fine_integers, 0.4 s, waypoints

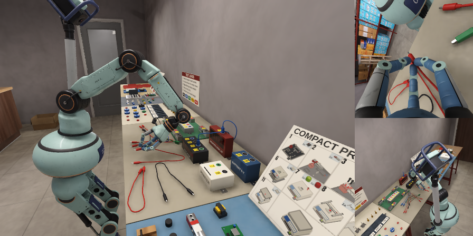R 295 -196 64, -80 6 -59, 59 -5 -81, 6, tips 0 -16 146, 9 4 145, -8 3 144. Base. Camera 242 -1034 499, 25 91 -33, 96 -27 -1
29532,-19556,6396,-17142,-15850,8075,647,0,-1551,14626,866,388,14455,-801,340,14446,0,0,0

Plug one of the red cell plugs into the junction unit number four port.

31905,-19036,12293,-18865,-16913,8222,0,0,-1543,14626,474,302,14235,-379,304,14275,56,51,-3
